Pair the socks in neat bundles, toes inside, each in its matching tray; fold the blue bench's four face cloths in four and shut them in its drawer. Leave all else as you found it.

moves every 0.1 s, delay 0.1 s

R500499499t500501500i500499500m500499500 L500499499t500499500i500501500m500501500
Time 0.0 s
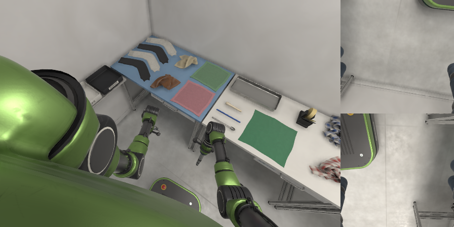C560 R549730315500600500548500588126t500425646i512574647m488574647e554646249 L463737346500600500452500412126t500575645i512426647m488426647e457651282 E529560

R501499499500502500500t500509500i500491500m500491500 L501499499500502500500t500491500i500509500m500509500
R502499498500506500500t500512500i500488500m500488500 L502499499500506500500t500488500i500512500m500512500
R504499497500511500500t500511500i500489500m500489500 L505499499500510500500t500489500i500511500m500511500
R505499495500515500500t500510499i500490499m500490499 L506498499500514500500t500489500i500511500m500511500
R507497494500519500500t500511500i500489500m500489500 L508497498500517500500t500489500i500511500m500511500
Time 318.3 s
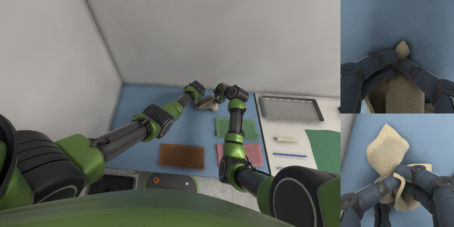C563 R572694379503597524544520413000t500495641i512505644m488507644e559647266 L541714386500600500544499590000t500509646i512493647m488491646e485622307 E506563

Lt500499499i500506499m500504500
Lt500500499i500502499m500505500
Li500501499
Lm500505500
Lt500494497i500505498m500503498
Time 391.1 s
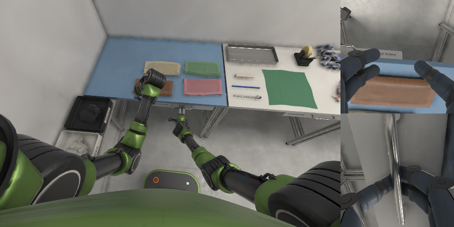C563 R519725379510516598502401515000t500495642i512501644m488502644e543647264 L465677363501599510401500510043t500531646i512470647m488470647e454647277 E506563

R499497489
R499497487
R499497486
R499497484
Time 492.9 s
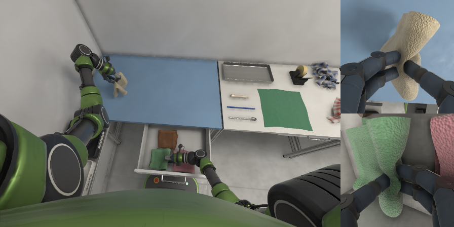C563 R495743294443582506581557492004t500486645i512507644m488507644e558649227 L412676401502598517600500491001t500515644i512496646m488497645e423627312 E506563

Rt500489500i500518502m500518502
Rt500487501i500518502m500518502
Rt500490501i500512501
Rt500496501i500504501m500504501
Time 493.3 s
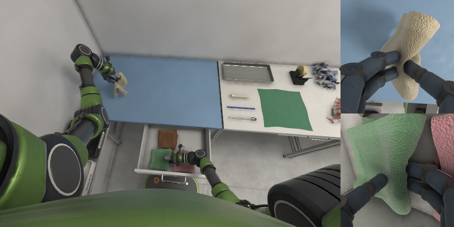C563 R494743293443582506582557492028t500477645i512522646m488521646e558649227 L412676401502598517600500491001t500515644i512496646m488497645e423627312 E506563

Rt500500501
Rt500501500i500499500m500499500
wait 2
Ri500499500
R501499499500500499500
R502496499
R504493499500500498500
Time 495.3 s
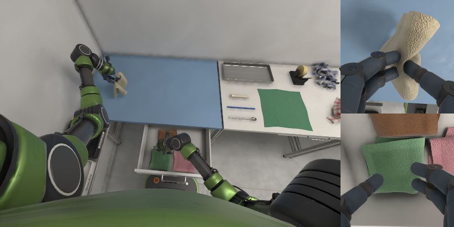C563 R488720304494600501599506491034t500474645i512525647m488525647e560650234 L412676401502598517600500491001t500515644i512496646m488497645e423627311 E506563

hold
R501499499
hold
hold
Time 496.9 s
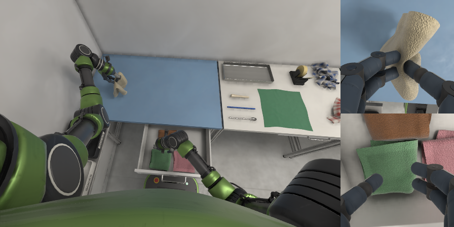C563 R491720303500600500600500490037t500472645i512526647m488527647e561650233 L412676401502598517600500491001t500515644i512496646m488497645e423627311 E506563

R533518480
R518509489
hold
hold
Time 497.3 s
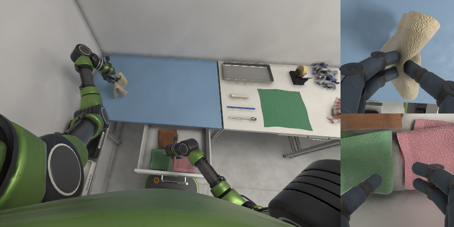C563 R502727297499600500600501490038t500472645i512527647m488527647e565649225 L412676401502598517600500491001t500515644i512496646m488497645e423627312 E506563

hold
hold
hold
hold
R512508503500500494500t500492500i500508500m500508500
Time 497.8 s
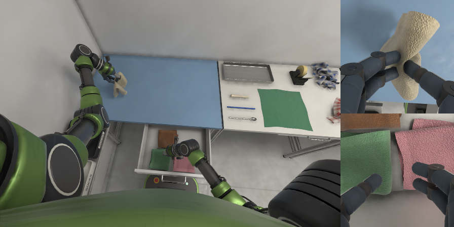C563 R503727297500600500600500490038t500472645i512527647m488527647e565648224 L412676401502598517600500491001t500515644i512496646m488497645e423627311 E506563

R522516507499500489500t500489500i500511500m500511500
R528522509499500484500
R527523509498500483500
R522522507499500482500
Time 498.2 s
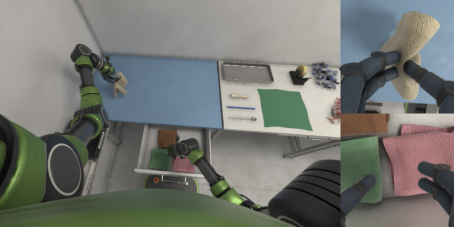C563 R508731299509600499599491490056t500463646i512535647m488536647e564649226 L412676401502598517600500491001t500515644i512496646m488497645e423627312 E506563

R516520505499500483500
R509518502499500488500
R504516500
R502515499
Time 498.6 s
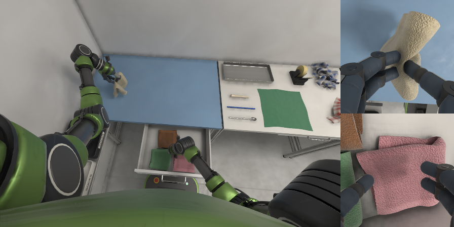C563 R515738301527596497596473491059t500461645i512537647m488538647e561650232 L412676401502598517600500491001t500515644i512496646m488497645e423627311 E506563

R501514499
R501512500
R501511499
hold
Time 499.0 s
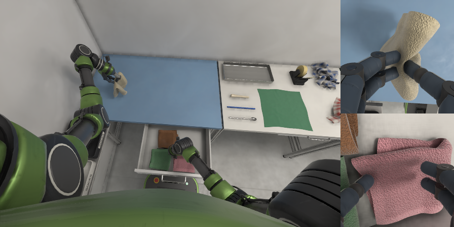C563 R515743301529596497595471491060t500461645i512537647m488538647e559650234 L412676401502598517600500491001t500515644i512496646m488497645e423627311 E506563

hold
R500501499
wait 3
R504500499t500498501
R506500499
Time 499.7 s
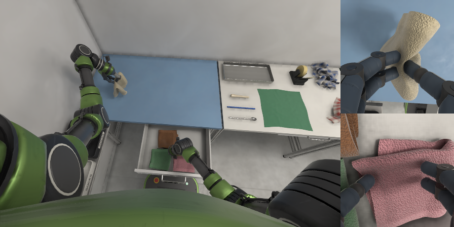C563 R515744301529596497595471491058t500462645i512537647m488538647e559650235 L412676401502598517600500491001t500515644i512496646m488497645e423627312 E506563

R509500499t500497501
R510501499t500498500
R510501499
R510501499
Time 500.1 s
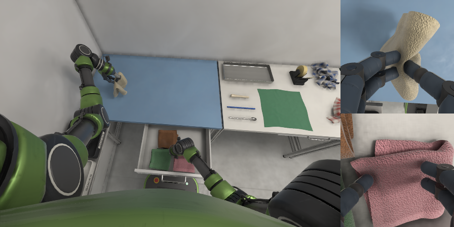C563 R517744301529596497595471491061t500460646i512537647m488538647e559650234 L412676401502598517600500491001t500515644i512496646m488497645e423627312 E506563

R510501499
R510501499t500501500
hold
hold
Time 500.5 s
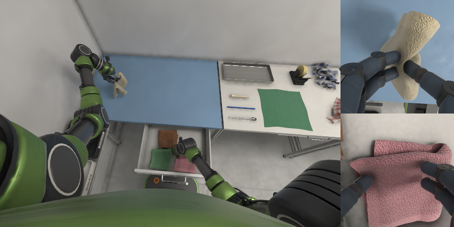C563 R519744301528596497595471491061t500459646i512537647m488538647e560650232 L412676401502598517600500491001t500515644i512496646m488497645e423627312 E506563

Rt500501500
Rt500501500
hold
Rt500501500
R501501499500500501500t500508500i500495500m500495500
R501502499501500503500t500510500
R500502499501500505500t500505500i500495500m500495500
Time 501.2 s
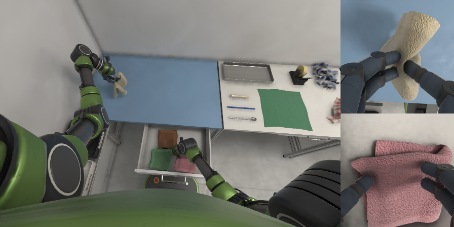C563 R520744301528596497595471491058t500462645i512537647m488537647e560650232 L412676401502598517600500491001t500515644i512496646m488497645e423627312 E506563

R499503499501500506500t500505500i500495500m500495500
R499502499501500506500i500495500m500495500
R498503499501500506500t500506499i500495499m500495499
R499502499501500507500t500517495i500486497m500486497
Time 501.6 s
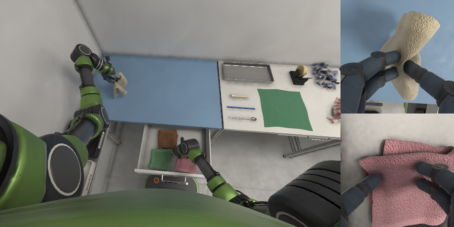C563 R520745301523597498597477490044t500470645i512531647m488531647e560650231 L412676401502598517600500491001t500515644i512496646m488497645e423627311 E506563

R498503500501500507500t500524492i500481495m500481495
R499502500500500506500t500516495i500487497m500487497
Rt500505500i500494499m500494499
Rt500499503i500499501m500498501
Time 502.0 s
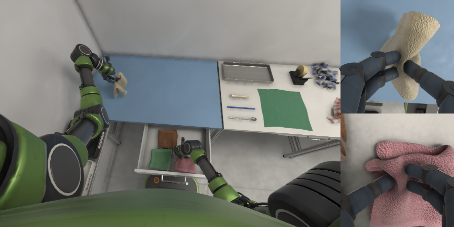C563 R519746301515599499598485490012t500488640i512517644m488518644e560650230 L412676401502598517600500491001t500515644i512496646m488497645e423627312 E506563

Rt500497503i500500501m500500501
R500501499t500497502i500500501m500500501
Rt500497502i500500501
Rt500497502i500501501m500500501
Rm500500501
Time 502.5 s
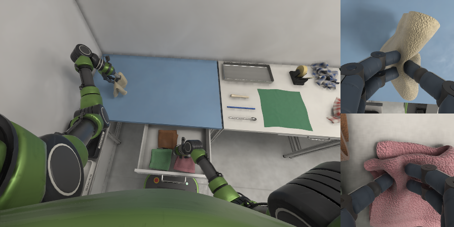C563 R519746301514599499599486490016t500485644i512518645m488519645e560650230 L412676401502598517600500491001t500515644i512496646m488497645e423627312 E506563

Rt500498501
hold
Rt500498501
Rt500501500i500499500m500498500
R502499498t500510496i500491498m500491497
R503497498t500521490i500483494m500482493
R503496498t500527484i500477490m500476489
R503496499t500523487i500479491
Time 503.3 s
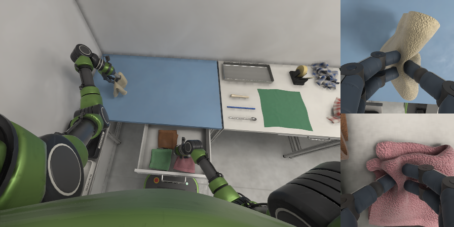C563 R519745301514599499599486490006t500491642i512514645m488514645e560650229 L412676401502598517600500491001t500515644i512496646m488497645e423627312 E506563

hold
Rm500480491
hold
Ri500480491
Rm500480491
Rt500521488
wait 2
R502494499
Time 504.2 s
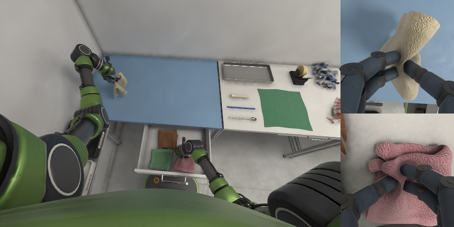C563 R519745301514599499599486490003t500492641i512512645m488513645e560650228 L412676401502598517600500491001t500515644i512496646m488497645e423627311 E506563

R505488499
R507484498
R507482498m500480491
R507482498
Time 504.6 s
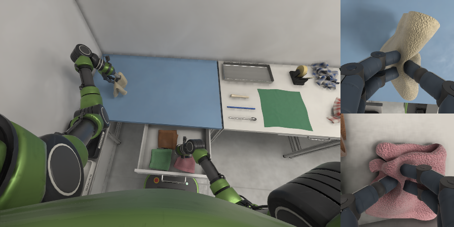C563 R521741301514599499599486490003t500492641i512512645m488513645e561649227 L412676401502598517600500491001t500515644i512496646m488497645e423627311 E506563

R506483498
R505487499
hold
hold
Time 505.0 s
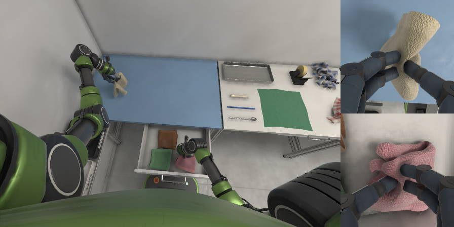C563 R522736301514599499599486490003t500492641i512512645m488513645e561649224 L412676401502598517600500491001t500515644i512496646m488497645e423627312 E506563

hold
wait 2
R494509499500500499500
R489517500500500498500
R487522500
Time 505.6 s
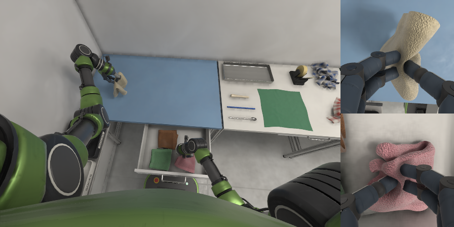C563 R522737301515599498598485490003t500492641i512512645m488513645e561649224 L412676401502598517600500491001t500515644i512496646m488497645e423627312 E506563

R488521500500500498500
R492518499
R495514500
R498510499
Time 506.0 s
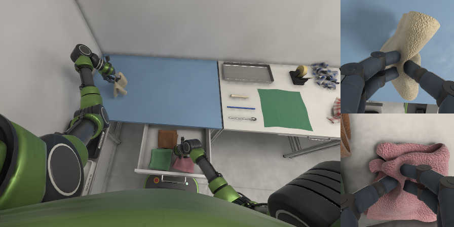C563 R518744301517599498598483490003t500492641i512512645m488513645e560650229 L412676401502598517600500491001t500515644i512496646m488497645e423627311 E506563

R499508499
hold
hold
hold
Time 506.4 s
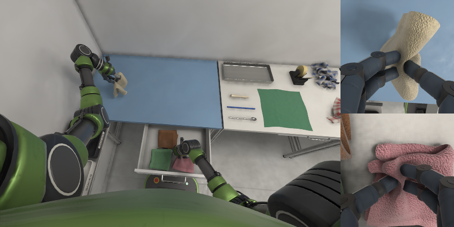C563 R517746301517599498598483490003t500492641i512512645m488513645e560650231 L412676401502598517600500491001t500515644i512496646m488497645e423627312 E506563

hold
R502502499t500517491i500484493m500483493
R503502499t500501499i500498498m500497498
R505502498t500481504i500515501m500514501
R506502498t500474505i500521502m500520502
R506502498t500473504i500522502m500521502
R506501498t500477502i500518501m500518501
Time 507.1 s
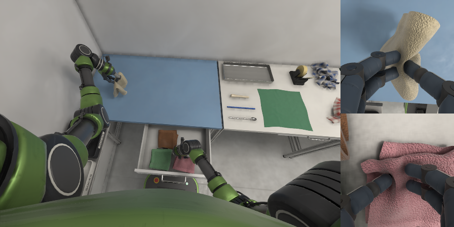C563 R518746301517599498598483490024t500481643i512521645m488521645e560650230 L412676401502598517600500491001t500515644i512496646m488497645e423627312 E506563

R506502498t500480501i500513500m500513500
R505502498500500499500t500482501i500509500m500509500
R505503498i500505500m500503500
R505503498t500502501i500497500m500496500
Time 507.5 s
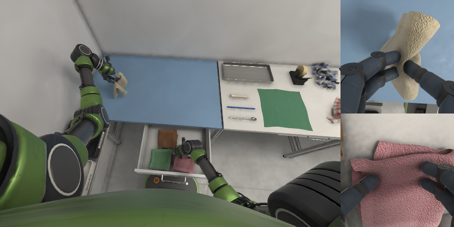C563 R520746301516599499598484490057t500465644i512539646m488539646e560650229 L412676401502598517600500491001t500515644i512496646m488497645e423627312 E506563

R506503498t500517497i500486498m500486498
R506504498t500530492i500476496m500477496
Rt500531489i500475494m500476494
Rt500519494i500482496m500483496
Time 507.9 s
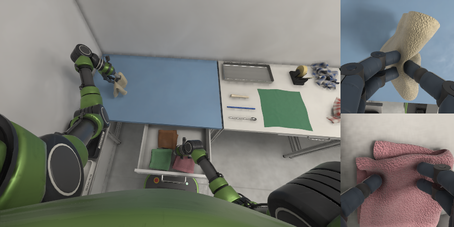C563 R521746301517599499598483490034t500477642i512529645m488528645e560650229 L412676401502598517600500491001t500515644i512496646m488497645e423627312 E506563

Rt500506500i500491499m500491499
R501500498t500499503i500497501m500497501
Rt500498503i500499501m500499501
Rt500497503i500500501m500500501
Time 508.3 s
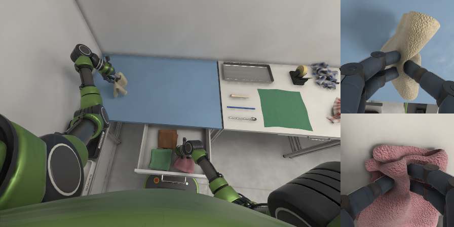C563 R522746301518598499598482490016t500487640i512519644m488520644e560650229 L412676401502598517600500491001t500515644i512496646m488497645e423627312 E506563

Rt500498502i500501501m500500501
Rt500498502m500500501
Ri500501501m500500501
Rt500498502
R501500499t500497501i500502501m500502500
Rt500489502i500508501m500507501
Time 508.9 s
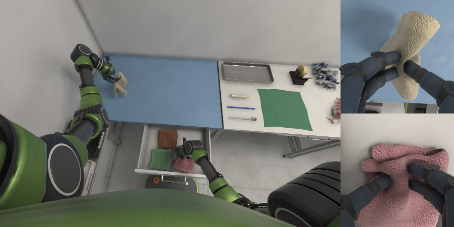C563 R522746301518598499598482490022t500483644i512521646m488522646e560650229 L412676401502598517600500491001t500515644i512496646m488497645e423627312 E506563

R502499499t500482501i500514501m500514501
R502498498t500481501i500515501m500515501
R503498498t500482500i500513500m500513500
R503498498t500486499i500510499m500509499
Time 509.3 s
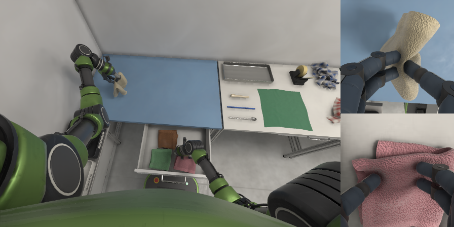C563 R522746301518598499598482490050t500467645i512534647m488534647e560650228 L412676401502598517600500491001t500515644i512496646m488497645e423627312 E506563

Rt500489499m500503499
R502498499t500492500i500501500
R502498499t500498500m500499500
R503498499t500508500i500494500m500495500
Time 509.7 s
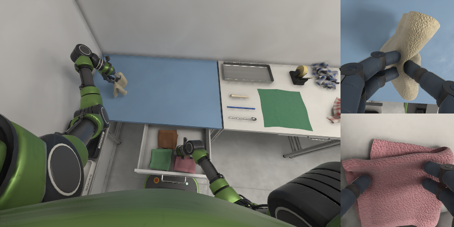C563 R522745300517598498598482490067t500456645i512540646m488539646e560649228 L412676401502598517600500491001t500515644i512496646m488497645e423627312 E506563

R503498499t500517498i500489499m500490499
R503498499t500523496i500485498m500485498
R502497499t500516498
R502496499m500492500
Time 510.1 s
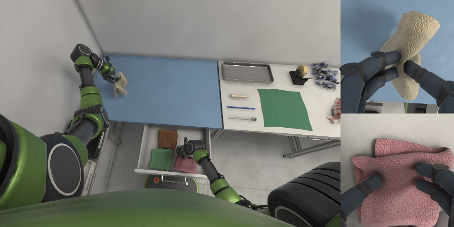C563 R523744300518598498598482490037t500474643i512528645m488528645e560649227 L412676401502598517600500491001t500515644i512496646m488497645e423627311 E506563

R502494500t500502501i500496500
R502492501t500500502i500498501
R501487502t500490503i500506502m500507502
R501480502t500483502i500514501m500515501
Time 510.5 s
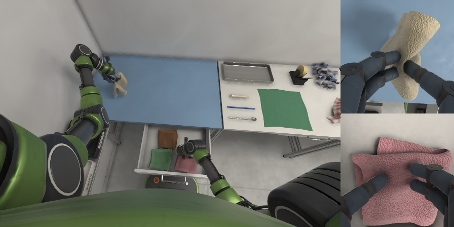C563 R524742301518598498598482490028t500478644i512524645m488523645e560649226 L412676401502598517600500491001t500515644i512496646m488497645e423627311 E506563

R501472504t500484501i500514501m500514501
R502467505
R502465506
R501466506
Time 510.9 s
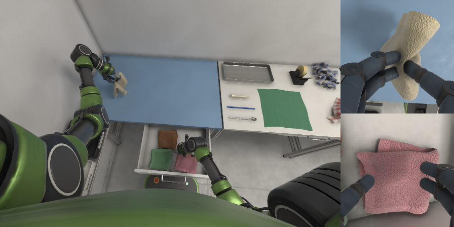C563 R524734302517598499598482490059t500462645i512537646m488537647e561649225 L412676401502598517600500491001t500515644i512496646m488497645e423627311 E506563

R501471504
R500479503
R501488501
hold
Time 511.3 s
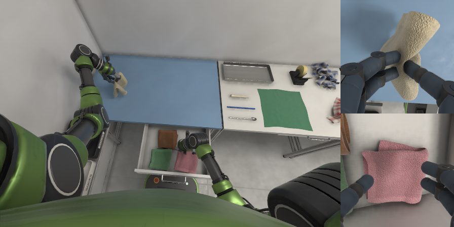C563 R524725304517598498598482490060t500461645i512538647m488538647e561649223 L412676401502598517600500491001t500515644i512496646m488497645e423627311 E506563

R501498500
hold
hold
R499500499500496501500t500508500i500492500m500492500
R497500499499492502500t500512500i500488500m500488500
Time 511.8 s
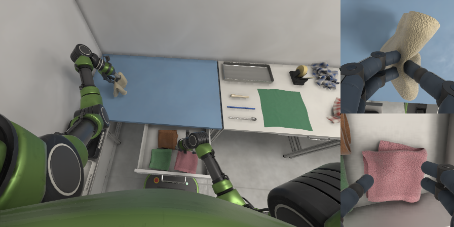C563 R524724304518598498598482490060t500461645i512538647m488538647e561649223 L412676401502598517600500491001t500515644i512496646m488497645e423627311 E506563

R494500498499487502500t500512500i500488500m500488500
R493500498498483503500t500503500i500498500m500497500
R492501498498479503500t500513497i500490498m500490498
R491501498498477504500t500502500i500498500m500498500
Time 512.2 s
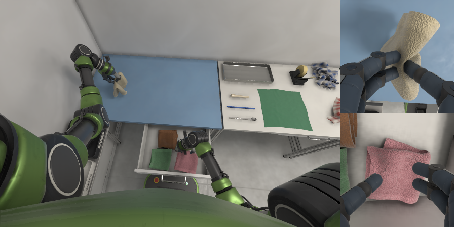C563 R522724304515599499599485505039t500472645i512528647m488527647e560649225 L412676401502598517600500491001t500515644i512496646m488497645e423627312 E506563

R491502498498476504500t500513496i500489497m500489497
R492502498498476504500t500498502i500499501m500500501
R492503498497476504500t500505499i500496499m500495499
R493503498497476504500t500495502i500503501m500503501
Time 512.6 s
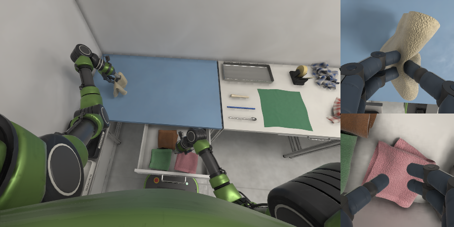C563 R519725303511599501594489532024t500480644i512521646m488520646e559650228 L412676401502598517600500491001t500515644i512496646m488497645e423627311 E506563

R493503498497476504500i500502501
R494504498498477504500m500503501
R495505498498476503500
R495505498498476503500
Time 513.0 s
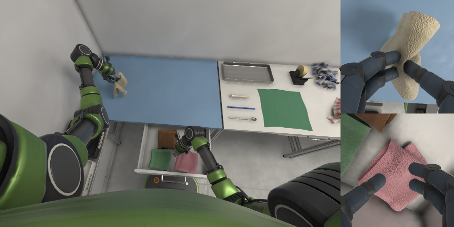C563 R517726303507600500583494556029t500477645i512523647m488522646e558650233 L412676401502598517600500491001t500515644i512496646m488497645e423627311 E506563

R495506498498476502500
R496508498499476502500
R496510498499476502500
R497512498499476502500
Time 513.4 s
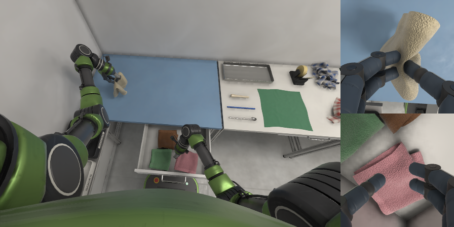C563 R515729302504600500564497577030t500476645i512523647m488523647e556651238 L412676401502598517600500491001t500515644i512496646m488497645e423627311 E506563

R497514498499476502500
R497515498500476502500
R497514498500478502500
R498513498500480502500
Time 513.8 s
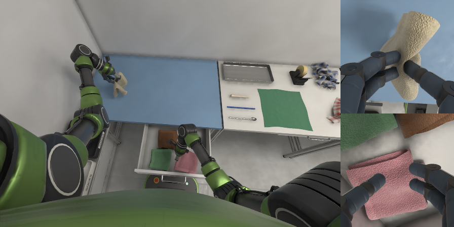C563 R514733302502600500541499591030t500476645i512523647m488523647e554651242 L412676401502598517600500491001t500515644i512496646m488497645e423627311 E506563

R499511498500483501500
R500509498500487501500
hold
hold
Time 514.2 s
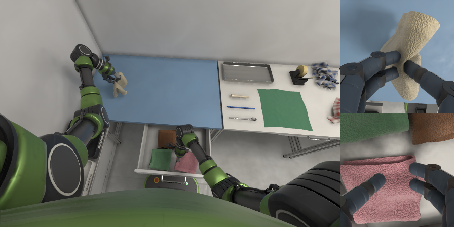C563 R513737302500600500524500597030t500476645i512523647m488523647e552651245 L412676401502598517600500491001t500515644i512496646m488497645e423627311 E506563

R500501499500499500500
hold
hold
R501499500
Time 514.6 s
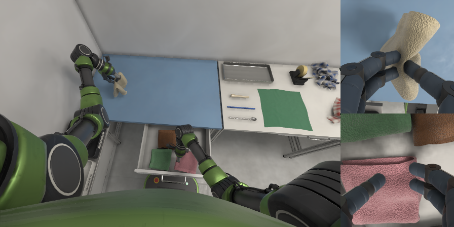C563 R513738302500600500522500598030t500476645i512523647m488523647e552650246 L412676401502598517600500491001t500515644i512496646m488497645e423627311 E506563

R501501500500498500500t500495500i500505500m500505500
R501506499500495500500
R501510498500492500500
R501513498500490500500
R501513498500490500500m500501500
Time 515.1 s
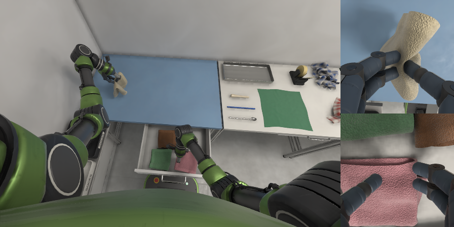C563 R513740302500600500516500599039t500472645i512528647m488527647e552650247 L412676401502598517600500491001t500515644i512496646m488497645e423627311 E506563

R501512499500490500500
R501511499500492500500
R501511499
R501511499
